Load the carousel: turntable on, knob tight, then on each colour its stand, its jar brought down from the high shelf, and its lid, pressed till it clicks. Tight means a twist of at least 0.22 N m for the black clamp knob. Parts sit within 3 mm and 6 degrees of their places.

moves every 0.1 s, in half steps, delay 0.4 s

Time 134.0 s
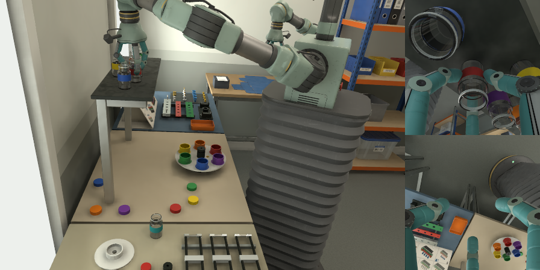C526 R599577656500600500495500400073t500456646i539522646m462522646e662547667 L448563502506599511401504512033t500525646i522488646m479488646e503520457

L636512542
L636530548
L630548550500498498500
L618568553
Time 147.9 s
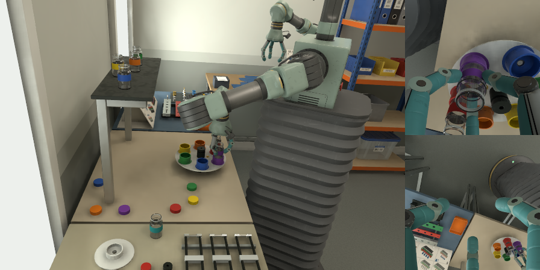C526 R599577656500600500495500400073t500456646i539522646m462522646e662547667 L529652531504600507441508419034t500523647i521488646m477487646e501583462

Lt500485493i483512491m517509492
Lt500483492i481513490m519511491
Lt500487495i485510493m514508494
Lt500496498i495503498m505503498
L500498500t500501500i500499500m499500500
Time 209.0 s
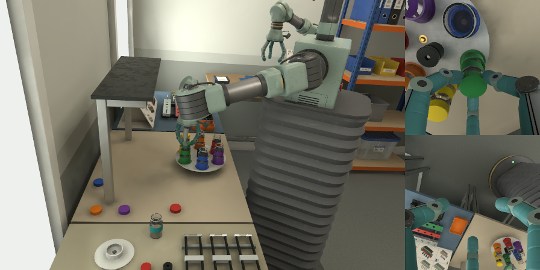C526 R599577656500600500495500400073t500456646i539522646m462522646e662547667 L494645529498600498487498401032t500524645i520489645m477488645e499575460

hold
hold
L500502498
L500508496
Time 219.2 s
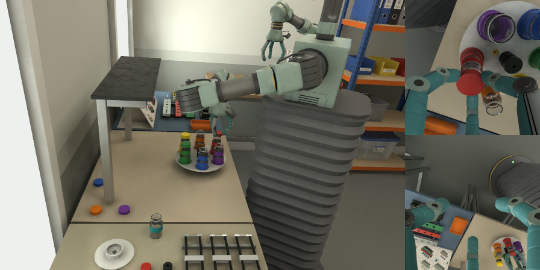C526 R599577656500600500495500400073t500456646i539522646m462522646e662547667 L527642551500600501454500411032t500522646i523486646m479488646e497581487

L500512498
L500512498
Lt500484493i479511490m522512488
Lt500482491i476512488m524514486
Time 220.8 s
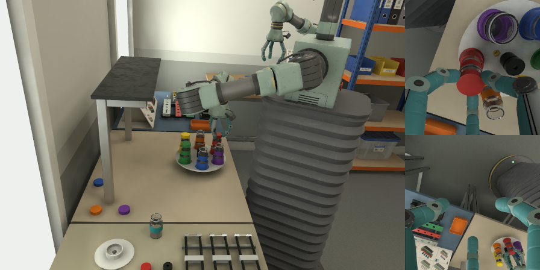C526 R599577656500600500495500400073t500456646i539522646m462522646e662547667 L527643551500600501454500411032t500522646i523486646m479488646e498582487

L500508496
L500510496
hold
hold
hold
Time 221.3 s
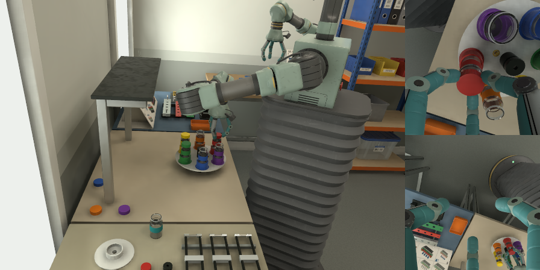C526 R599577656500600500495500400073t500456646i539522646m462522646e662547667 L527644551500600501453501411032t500522646i523486646m479488646e498582487

Lt500489495i485508494m516508492
L502498498t500496499i495503499m506503498
L502496498t500501500i501500500m499500500
L502494498t500502500i502499500m498499500
L502482498t500503500i502498500m497498500
L500470494t500504500i503498500m497498500
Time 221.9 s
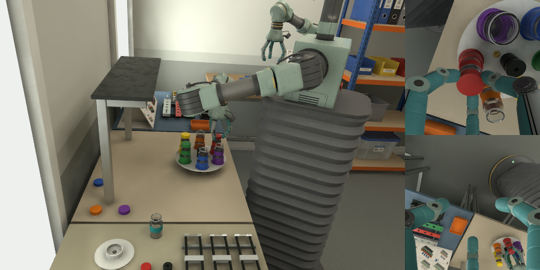C526 R599577656500600500495500400073t500456646i539522646m462522646e662547667 L527645551500600501454501411034t500523647i524486646m478488646e498583487

L491458476t500514500i510494500m490494500
L480456451t500514500i510495500m490494500
L462460420i507497500
L451466396e497456382
L439474381500500502500
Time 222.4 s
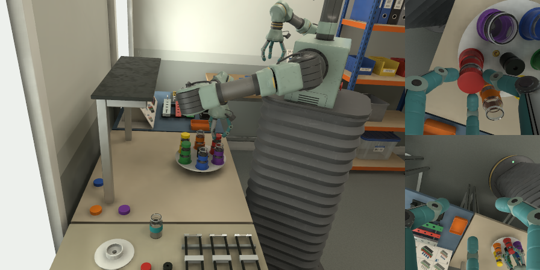C526 R599577656500600500495500400073t500456646i539522646m462522646e662547667 L527642551500600501454500411041t500527647i526484646m475486647e497580486

L434484375
L432496375
L431506379
L427522383
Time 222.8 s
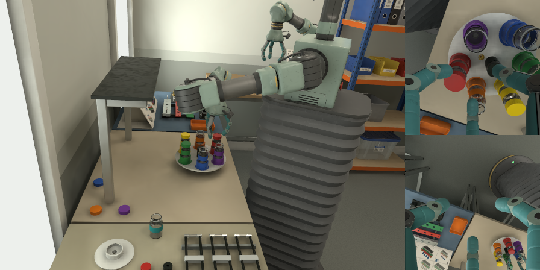C526 R599577656500600500495500400073t500456646i539522646m462522646e662547667 L520636539500600501454501411063t500540647i535480646m466480647e496574469

L423534387500500502500
L421548393
L419556398
L418564404
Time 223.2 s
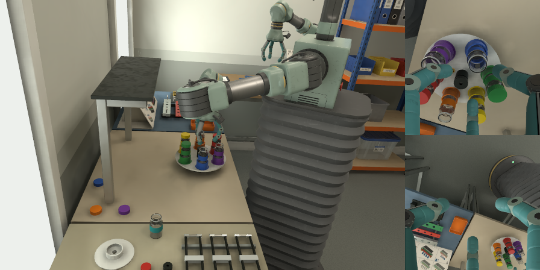C526 R599577656500600500495500400073t500456646i539522646m462522646e662547667 L509635519499600501453500412063t500540647i535480646m466480647e502570446

L416566408e526502463
L414568412
L410564414
L408560412
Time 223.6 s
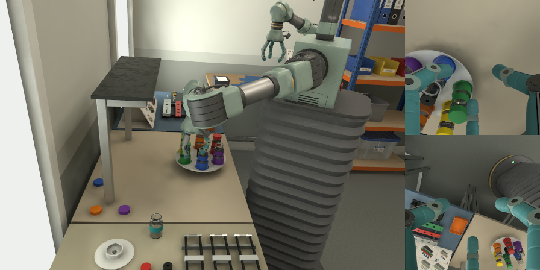C526 R599577656500600500495500400073t500456646i539522646m462522646e662547667 L496643502499600501453500412063t500540647i535480646m466480647e510569432

L406552410498500500500
L402544410
L398538410
L394530411500500500500
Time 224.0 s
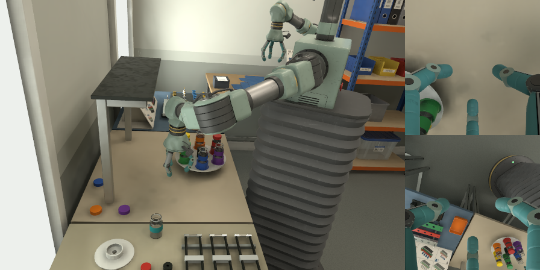C526 R599577656500600500495500400073t500456646i539522646m462522646e662547667 L482655487499600501453500412063t500540647i535480646m466480647e513571429

L394524413
L400514422
L411508432
L432502447
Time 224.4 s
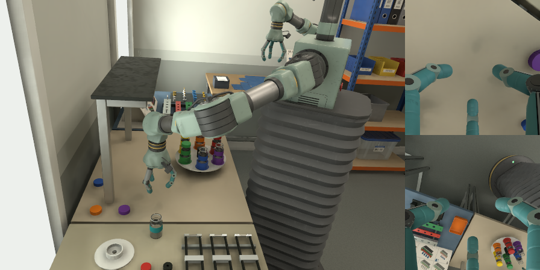C526 R599577656500600500495500400073t500456646i539522646m462522646e662547667 L465662473500600500453500412063t500540647i535480646m466480647e512573431

L452500462
L475498479
L490498490
hold
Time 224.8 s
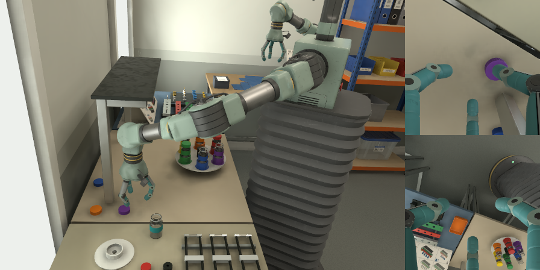C526 R599577656500600500495500400073t500456646i539522646m462522646e662547667 L449665460500600501453501412063t500540647i535480646m466480647e508576439

hold
L502498500500500500500
hold
hold
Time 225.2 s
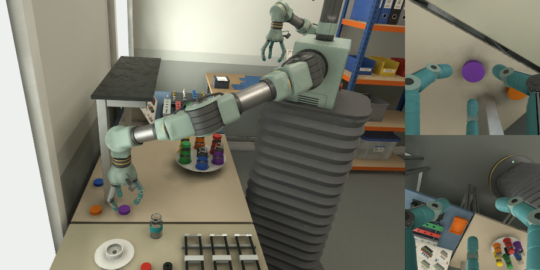C526 R599577656500600500495500400073t500456646i539522646m462522646e662547667 L444666457500600500453500412063t500540647i535480646m466480647e507577441

hold
L504506498t500495500i496502500m504502500
L504516498
L504528498t500495500i496502500m504502500
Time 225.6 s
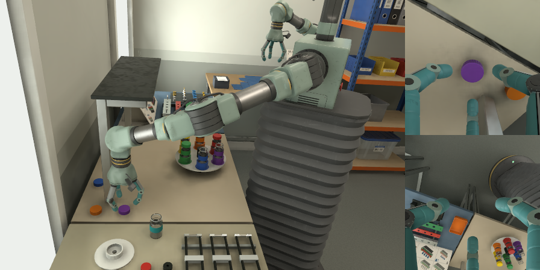C526 R599577656500600500495500400073t500456646i539522646m462522646e662547667 L444666457500600500453500412063t500540647i535480646m466480647e507577442

L504530500t500495500i496502500m504502500
L502528500t500495500i496502500m504502500
L502522500t500495500i496502500m504502500
L502516500t500495500i496502500m504503500
L502508500t500495500i496502500m504503500
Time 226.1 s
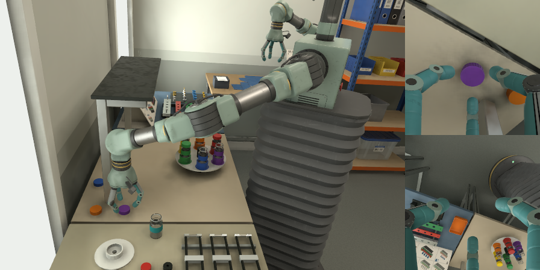C526 R599577656500600500495500400073t500456646i539522646m462522646e662547667 L444670457500600501453501412053t500534647i531482646m470482647e507580444

Lt500495500i496502500m504503500
Lt500495500i496502500m504502500
Lt500495500i496502500m504502500
Lt500499500i499501500m502501500
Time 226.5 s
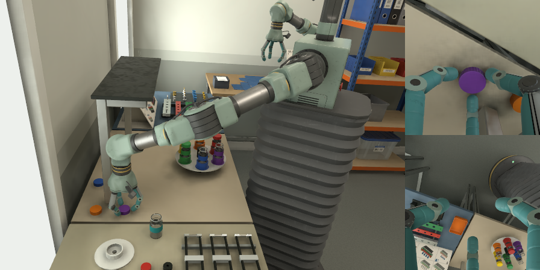C526 R599577656500600500495500400073t500456646i539522646m462522646e662547667 L444673457500600500453500412042t500528647i526485646m474485647e506582446

Lt500492497i491506496m510506496
L504494500t500484492i481512490m520512489
L512484505t500478489i473515485m527515484
L523474515i474514486
L550466536t500480490m525515485
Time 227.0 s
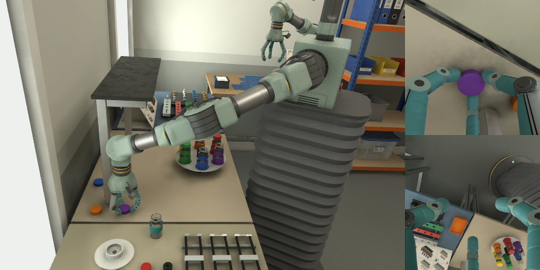C526 R599577656500600500495500400073t500456646i539522646m462522646e662547667 L444673457500600500453500412036t500524647i524486647m477487647e506582446

L575462555
L597462572500500502500
L608462581
L612460587500500502500
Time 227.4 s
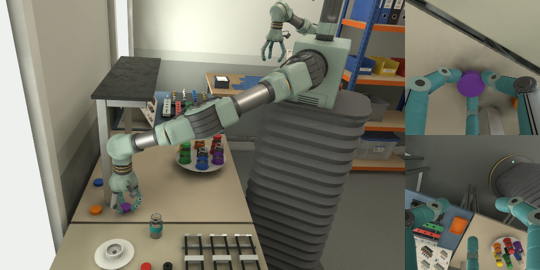C526 R599577656500600500495500400073t500456646i539522646m462522646e662547667 L446671458500600500453500412032t500522646i522488646m479487646e508580441

L610456587e511474475
L608448585
L604440585500500500500
L602434582
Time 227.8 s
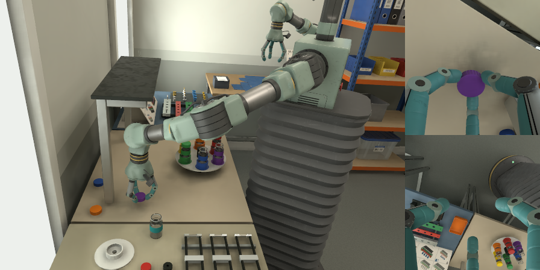C526 R599577656500600500495500400073t500456646i539522646m462522646e662547667 L461666469499600500453499412032t500522646i522488646m478488646e512574431

L598428582
L598426582
L596426582
L598432584
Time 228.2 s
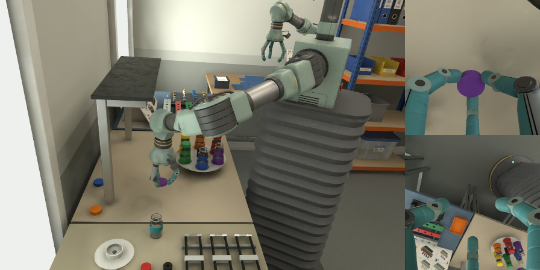C526 R599577656500600500495500400073t500456646i539522646m462522646e662547667 L478657484498600500453498412032t500522646i522487646m478488646e513570429

L598438586e461494558
L602448588500500498500
L602458592
L604470593502500496500
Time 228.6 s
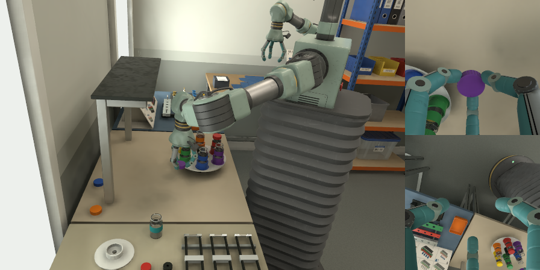C526 R599577656500600500495500400073t500456646i539522646m462522646e662547667 L493646497497600500453498412032t500522646i522487646m478488646e510569432

L604484593i475512486
L596496588
L586506578
L565510561500500498500
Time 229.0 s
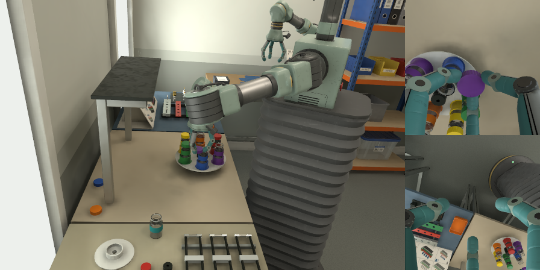C526 R599577656500600500495500400073t500456646i539522646m462522646e662547667 L511637514498600500453499411032t500522646i522487646m478488646e503570445

L546510542
L527508521
hold
L506500500
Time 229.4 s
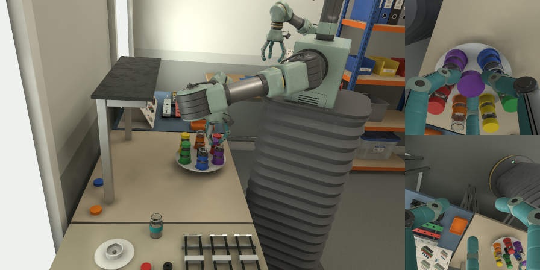C526 R599577656500600500495500400073t500456646i539522646m462522646e662547667 L524637527499600500453500412032t500522646i521487645m478488646e498576464

L502498498
hold
hold
L500506498498500502500
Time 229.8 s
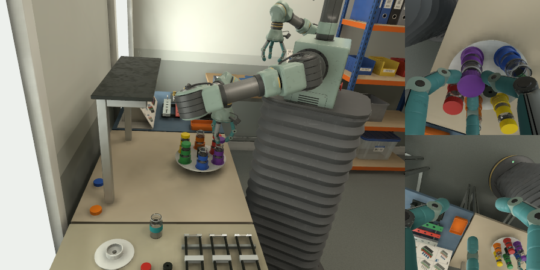C526 R599577656500600500495500400073t500456646i539522646m462522646e662547667 L529639531500600500454500411032t500522646i521487645m478488646e498578468

L498516496496500502500
L498520496
L500520496498500502500
L500518498
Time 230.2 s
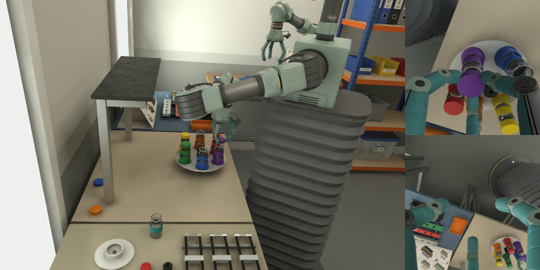C526 R599577656500600500495500400073t500456646i539522646m462522646e662547667 L529639531500600500453500411032t500522646i521487645m478488646e498578469

L502516498
L502516498e500502502
L502514498e500502502
L500512498
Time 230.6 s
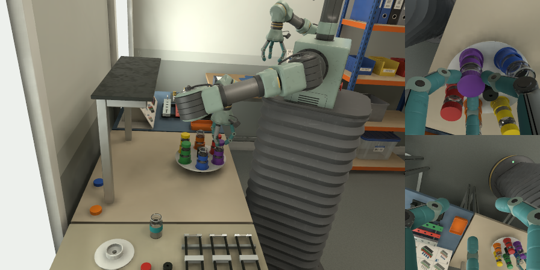C526 R599577656500600500495500400073t500456646i539522646m462522646e662547667 L529643531499600498454497411032t500522646i521487645m478488646e498580469

L500510498
hold
hold
L502502498
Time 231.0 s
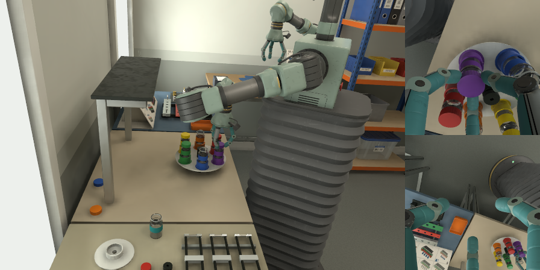C526 R599577656500600500495500400073t500456646i539522646m462522646e662547667 L529645531498600498454497411032t500522646i521487645m478488646e498581470

L502496498
L502490498
L502484498
hold
L502488496
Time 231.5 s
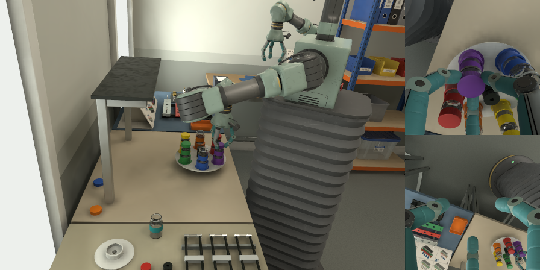C526 R599577656500600500495500400073t500456646i539522646m462522646e662547667 L529645531498600498454497411032t500522646i521487645m478488646e498581470

hold
hold
hold
L500502498
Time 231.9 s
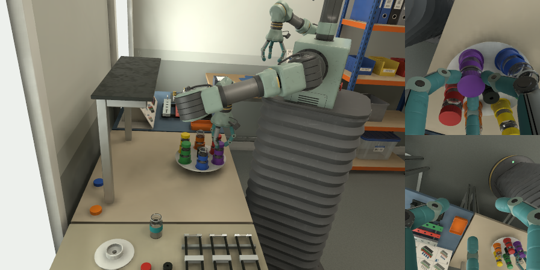C526 R599577656500600500495500400073t500456646i539522646m462522646e662547667 L529644531498600498454497411032t500522646i521487645m478488646e498580470

L500508496i476513487m527513485
L500510496
L500510496
hold
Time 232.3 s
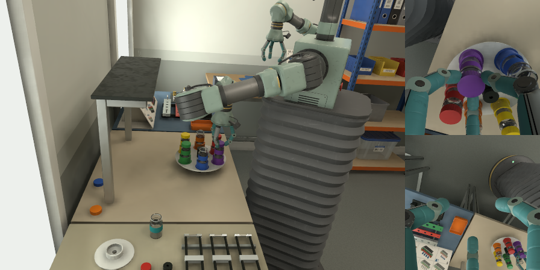C526 R599577656500600500495500400073t500456646i539522646m462522646e662547667 L529643531498600498454497412032t500522646i521487645m478488646e498580470

hold
hold
L500498498t500490496i487507495m514508494
Lt500500501i499500500m501500500
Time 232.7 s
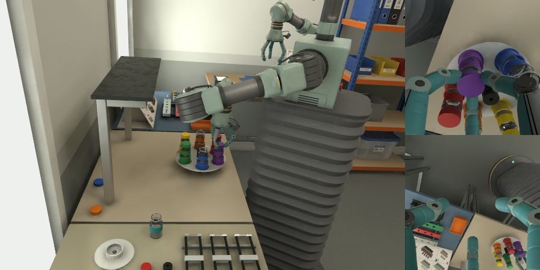C526 R599577656500600500495500400073t500456646i539522646m462522646e662547667 L528645531498600498453497412032t500521646i522487645m478487646e498581469

L500496500t500502500i501499500m499499500
L502494498t500503500i502499500m498499500
L502480498t500503499i502499500m497498500
L502460498t500510500i507496500m493496500
L504430500t500514500i512494500m489494500
L510404500500500498500i509495500m491495500
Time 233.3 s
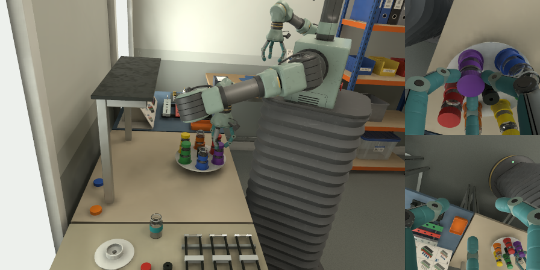C526 R599577656500600500495500400073t500456646i539522646m462522646e662547667 L528645531498600498454497411036t500524646i523486646m477486646e498580469

L516384501t500507500
L520374503500500496500
L522370503
L524370503
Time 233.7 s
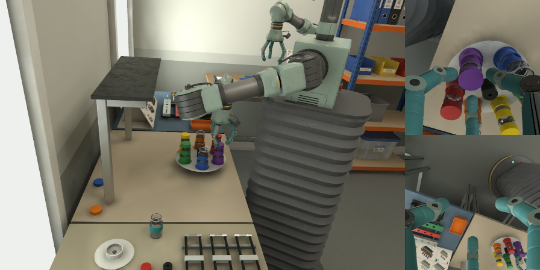C526 R599577656500600500495500400073t500456646i539522646m462522646e662547667 L529636531499600498454498411059t500537646i533481646m467481646e497575470

L526370503
L530370501
L536372498
L542376496500500502500e500410546
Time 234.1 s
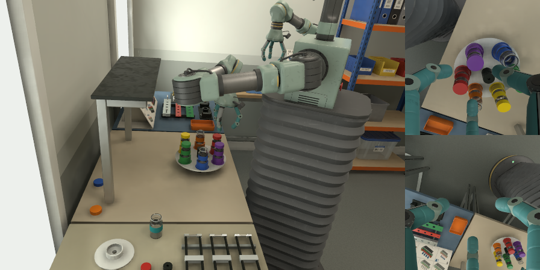C526 R599577656500600500495500400073t500456646i539522646m462522646e662547667 L532618532500600498454498411063t500539646i534480646m465480646e494564475

L544390494
L544406492
L538432490500502502500
L528452491
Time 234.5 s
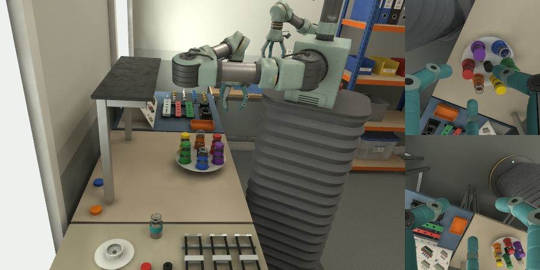C526 R599577656500600500495500400073t500456646i539522646m462522646e662547667 L537594533500600498454499411063t500539646i534480646m465480646e493550482

L516474493
hold
L504494496
hold
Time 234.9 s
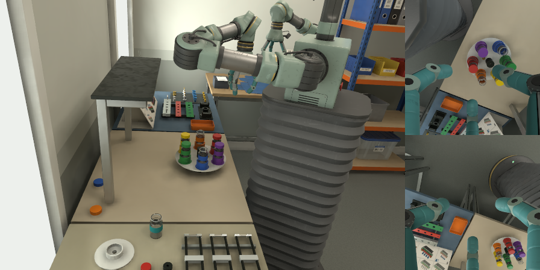C526 R599577656500600500495500400073t500456646i539522646m462522646e662547667 L543582532499600499453498412063t500539646i534480646m465480646e494540488

hold
hold
R502498498 L502502496
R502506496e496510502 L502508496e500512498
